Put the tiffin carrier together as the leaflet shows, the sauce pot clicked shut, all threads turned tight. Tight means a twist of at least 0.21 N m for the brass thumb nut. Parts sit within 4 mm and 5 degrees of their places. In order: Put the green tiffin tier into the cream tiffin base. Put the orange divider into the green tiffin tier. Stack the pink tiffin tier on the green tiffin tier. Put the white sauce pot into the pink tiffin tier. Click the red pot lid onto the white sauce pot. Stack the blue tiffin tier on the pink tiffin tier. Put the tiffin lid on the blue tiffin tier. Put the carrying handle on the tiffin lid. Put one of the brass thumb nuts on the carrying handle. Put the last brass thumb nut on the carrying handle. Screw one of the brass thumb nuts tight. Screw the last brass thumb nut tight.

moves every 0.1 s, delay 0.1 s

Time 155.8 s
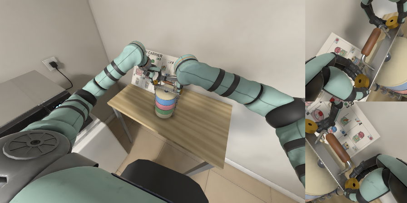C550 R532590345500600500548500588021t513523604i520555605m505557605e585554286 L501590364500600500413500451022t513477604i520442605m505444605e425581322 E520547

R501498498500535499500t501507499i500497500m500495499 L501498498500535500500t500494498i500505499m500502499
R501498498501523499500t500502500i500499500m500499500 L501498498500523500500t500498500i500502500m500501500
R500498498501509500500t500499500i500501500m500501500 L500498498t500501500i500499500m500499500
R500498497500501500500t500499500m500502500 Lt500502500i500499500m500499500
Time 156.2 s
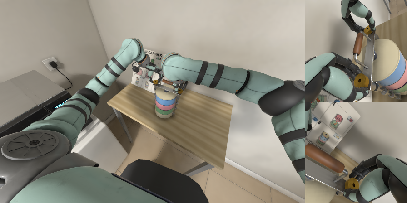C550 R532590345501600501575499566022t513522604i520555605m505558605e577546288 L501590364500600500401500484023t513478604i520441606m506443605e428580323 E520547

R501498497500494500500t500498500i500502500m500502500 L501498498501495500500t500503500i500498500m500498500
R500499497500477500500t500498500i499502500m500502500 L500498498500477500500t500503500i500498500m500497500
R500499498499459501500t500498500i499502500m500502500 L500499498500459501500e490502496
R501498498500451501500 L501499498500451500500
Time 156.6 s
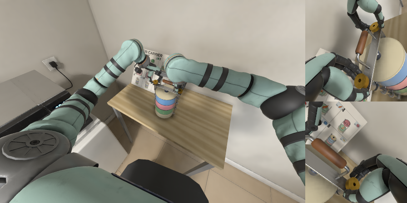C550 R532590345500600499549500587027t513520604i519558605m505561606e584554286 L501590364499600500412499452029t513481604i520439606m505440605e425581322 E520547

R503499498501450500500t500503500i500498500m500497500 L502498498501450500500t500498500i500505499m500502500e501493503
R502499499501450500500t500505500i501496500m500495500 L501498499501450500500t500495500i500506499m500504500
R501498500500453500500m500495500 L501498499500453500500i500506499
R501498500501470500500t499500500i501500500m500499500 L500498499500470500500t500499500i500499500m500504500
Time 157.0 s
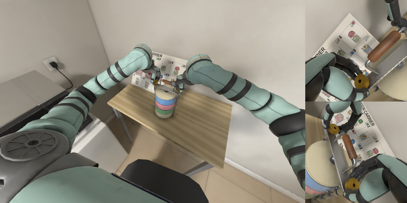C550 R531590345501600500478500598022t513522605i520555605m505558606e594565280 L501590365499600500468499405024t512479604i520443605m505443605e427576325 E520547

R501499500501488501500t500504499i500499500m500499499 L500498499501489500500t501498500i499501500m499500500
R500499499500498501500t499509498i499498499m500497498 L500498499500499500500t502493498i499502499m500501499
R499498499500505501500t500511497i499496499m500495498 L500498499500506500500t501492498i499503499
R500499499500519500500 L500499499500519500500t501496499i500502500m501500500e495511495
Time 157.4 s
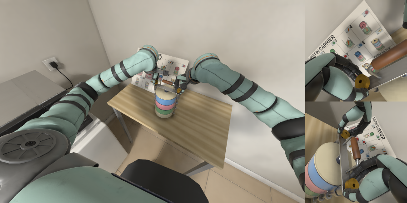C550 R532590345500600500471499596021t513523604i520554605m505558605e595566279 L501590364499600500474500404022t512478604i520443605m505444604e428575326 E520547

R500499499500531500500t500510497i500497499m500494498 L501498499499531500500t501496499i500503500m500501500
R500498499500536500500e483488512 L500498499500536500500t500495499
R500498499500537500500 L500499499500537499500t500494499i500505499m500502500
R500498499500537500500 L500499498500537500500t500493499
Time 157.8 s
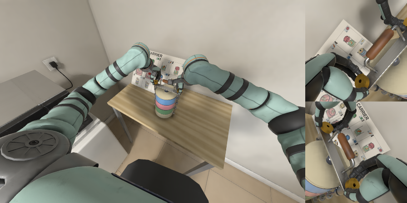C550 R532590345500600500522500598020t513524604i520554605m506558605e590560283 L501590364500600500430500429022t513478604i520442605m505444605e424579323 E520547

R501498498500537500500 L500498498500537500500t500492498i499506498m500503499e504506499
R501498498501538500500 L501498498500537500500t500491498
R501498498501535499500t501507499m500495499 L501498498500535500500t500493499i499505499
R501498498500523499500t500502500i500499500m500498500 L500498498500523500500t500498500i500502500m500501500
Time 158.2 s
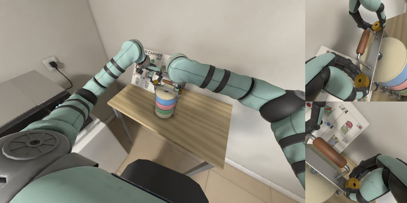C550 R532590345501600500570499572020t513524604i520554605m506558605e579550288 L501590364500600500403500476022t513477604i520442605m505444605e427580323 E520547

R500498497500509500500t500499500i500501500m500501500 L500498498501509500500t500501500i501500500m500499500
Rt500499500m500501500 L500498498501501500500t500502500i500499500m500498500
R501498497500494500500t500498500i500502500m500502500 L500498497500494500500t500503500i500498500m500498500
R501498498500476500500t500497500i500502500m500502500 L500498498500477500500t500503500i500498500m500497500e495503497
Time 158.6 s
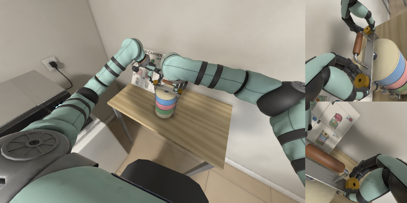C550 R532590345501600500573499569024t513522604i521556605m506560605e578548288 L501590364500600500402500480026t513479604i520440606m506442605e426580323 E520547

R500499498500459501500i500502500 L501499498500459501500i500498500
R501499497500452501500 L501498498500451501500e495497500
R502498498500450500500t500503501i499498501m500497500 L501498498501450500500t500497500i500504500m500502500
R502498499501449500500t500504501i499496501m500494500 L502498499501450500500t500495500i500506500m500504500
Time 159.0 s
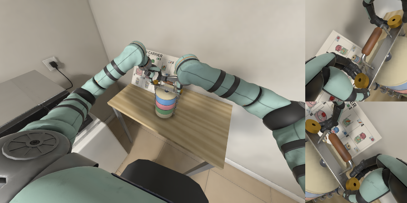C550 R532590345501600499514501599027t513520604i521558605m506562606e590562283 L501590364499600500436499423029t513480604i520438606m506440605e424578323 E520547

R501499500501453501500t500504500 L501498499500454499500i500506500m500504500
R501499500501470501500t500501500i500498500 L500498499500470499500t500501500i500503500m500504500e513492506
R500498499501488501500t500506498i500498499m499499499 L500498499500488500500t501496499i499502499m500500499
R500499499500499500500t499511497i500496498m499498498 L500498499500499500500t502491498i499503499m500501499
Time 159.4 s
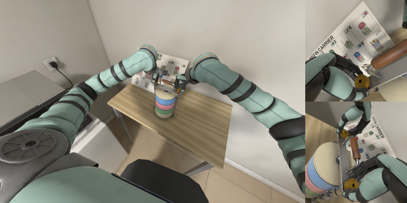C550 R532590345500600501468499595022t514521605i520554606m506557606e595567279 L501590364500600500478500403024t512479605i520443606m506444605e428574326 E520547

R500499499500506500500t499513496i499496498m500497498 L500498498500506500500t501492498i499502499
R499498499500518500500i499496499 L500498498500519500500t501494499
R500498499500530500500m500495499 L500499499500531500500i500503499
R500498499500536500500 L500499499500536500500t501494499i500505499
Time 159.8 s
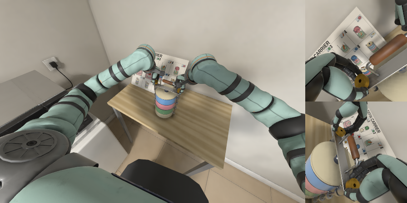C550 R532590345500600500493500600020t512524604i520554605m506559605e593565281 L501590364499600500452500412022t513478604i520442605m505444604e425577324 E520547

R500498499500537500500t501510498 L500498499500537500500t501493499m500502500
R501498499501538500500t501509498i499495499m500494498 L500498499500537500500t501492498i499506499e500509496
R501498498501538500500 L501498498500537500500t500491498m500503499
R501498498500537500500 L501499498500537500500i499507499m500504499
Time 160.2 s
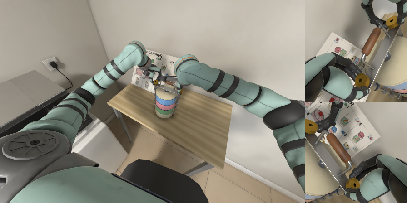C550 R532590345500600500548500587020t512524604i520554605m506559605e584556286 L501590364500600500413499451022t514477604i520441606m506444605e424580322 E520547

R501498498500535500500t501507498i500496499m500495499 L500499498501535500500t500493498i500506499m500503499
R501498498500523500500t500502500i500499500m500499500 L500498498501523500500t500498500i500502500m500501500
R500498497500509500500t500499500i500501500m500501500 L500498498500509500500t500501500i500499500m500499500
R501498497500501500500t500499500i499502500m500502500 L501498498500501500500t500502500i500499500m500498500
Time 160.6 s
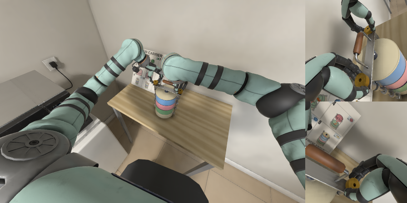C550 R532590345500600500575500566022t512523605i520555606m506560606e577548289 L501590364500600500401500484023t514477605i520440606m506443605e427579323 E520547

R501498497500498500500t500498500i499502500m500502500 L501499498500498501500t500502500i500498500m500498500
R500498497500498500500t500498500i500502500m500502500 L500499497t500503500i500498500m500497500
Rt500496500i500503500m500503500 L500498498501499500500i500498500
Rt500497500 Lm500498500
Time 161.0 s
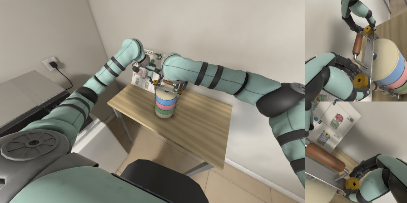C550 R532590345501600500574500567027t512521604i520558606m506563606e577548289 L501590364500600500402500482029t514480604i520438606m506440605e426579323 E520547

Ri499502500
R502499499500499500500i499501499m500499500 L501498498500499500500t500502500i500501499m499500500
R503499499500494500500m500497500 L502499498500494500500t499502500m500501500
R503499499500487500500t500499500i500501500 L502499498500487500500m500500501e500504499
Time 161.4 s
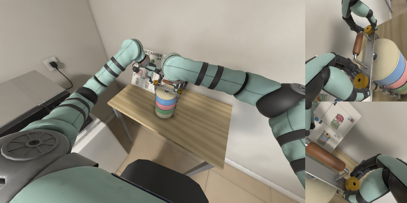C550 R532590345501600500571500570030t512519604i519560605m506563606e579549289 L501590364500600500402500478030t514481604i520438605m505439605e426579323 E520547

R502499499500473501500 L501498498500473500500
R501499498500460501500 L501499498500460500500
R501499498501455500500 L501498498500455500500m500500499e498495501
R501499498501454500500t501503500i500497500m499496500 L501498498500455500500t500497500i500502500m500504499
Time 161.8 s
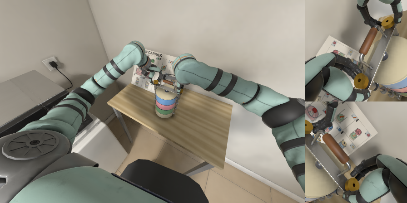C550 R532590345500600500526500597030t512518604i520561606m506561606e589561284 L502590364500600500427500431031t513482604i520439605m505439606e424578323 E520547

R502499498500454500500t501505500i500494500m499494500 L501498499500455500500t500495500i500504500m500506499
R501499499500457500500m500494500 L501498499500457500500m500505500e516487509
R501498500501473501500t500502500i500497500m500498500 L501498499501472500500t500496500i500504500m500504500
R501498500500489501500t499504499i500499499m500498499 L500498499501489500500t500501500i500504500m500499500
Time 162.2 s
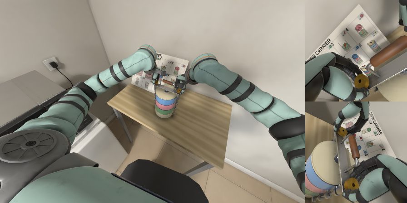C550 R532590346501600500471500596023t514521605i520556606m505557606e594567279 L501590365500600500474500404024t513479605i520442605m505444605e427574326 E520547

R499499499500499501500t499509498i500498499m500497498 L500498498500499500500t501497499i499500500m500501500
R499499499500505501500i500497499 L500498499499506500500t501492498i499501499m500502499
R500499499500518500500t499507498i500498500 L500499499499519500500t501489497i499502499m500504498
R499499499500531500500t499508498e489492509 L500499499500531500500t501492498m500503499
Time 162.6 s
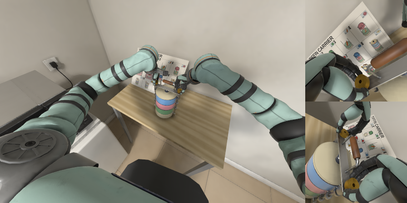C550 R533590346500600500479500598022t513522604i520555605m505557605e594567279 L501590364499600500466499406022t513478604i520442605m505445605e427575325 E520547

R499498499500536500500 L499498499500536500500
R500498499500537500500t501508498i499498499m500495498 L500498499500537500500t500492499i500503500
R500498499500538500500t502509498i499497499 L501498499500537499500t500492498i500505499m500504499e499510496
R501498498500538500500 L501499498500537499500t499490498
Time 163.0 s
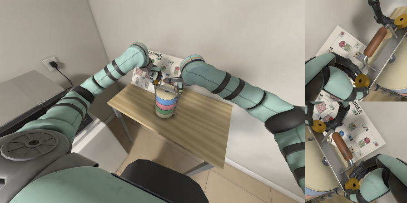C550 R533590346500600500527500596021t512522604i520555605m506557605e590562283 L502590364499600500426499433022t514477604i520442605m505445605e424577323 E520547

R501498498500537499500t502510498i500496499m499493498 L500499498500537500500
R500498498500535499500t501507499i500497500m499495499 L500498498501535500500t500492498
R500498498500523499500t500502500i500499500m500498500 L500498498501523500500t500498500i500502500m500502500
R500498498500509500500t499499500i499501500m501500500 L500498498500509500500t500501500i499500500m500500499
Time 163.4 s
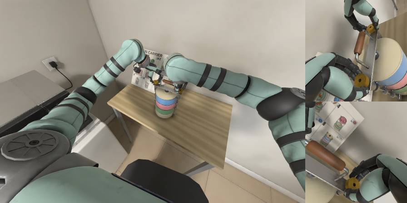C550 R532590346501600500573499568021t512523604i520555605m505558606e578550288 L502590364501600500402501481022t513477604i520442605m506444605e426578323 E520547

R501498497500501500500t500498500i499502500m501501500 L500498498500501501500t500502500i500499500m500499500
R501498497500494500500t500498500i500502500m500502500 L501499498500494501500t500503500i500498500m500498500
R500499497500477500500t500497500i500502500m500502500 L500499498500476500500t500503500i500498500m500498500e496504497
R500499498500459500500i500502500m500502500 L500498498500459500500i500498500m500498500
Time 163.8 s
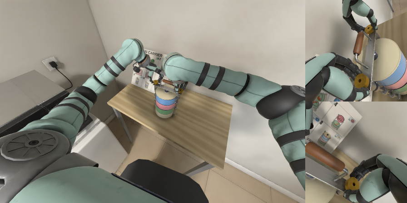C550 R532590345501600500563500578026t512520604i520558605m506560606e581553287 L501590364500600500406500467027t513480604i520439605m506442605e425579323 E520547

R501498498500451500500m500502499 L501497497501452500500i500499500e495496500
R502498498500450501500t501504500i500497500m499499499 L501498498501451501500t499497500i500503500m500503500
R502499498500450501500t501503500i500498500m499498500 L502498499500450500500t499495500i500505500m500505500
R502499500501453500500t501507499i500497499m500495499 L502498499500453499500i500505500e517487509
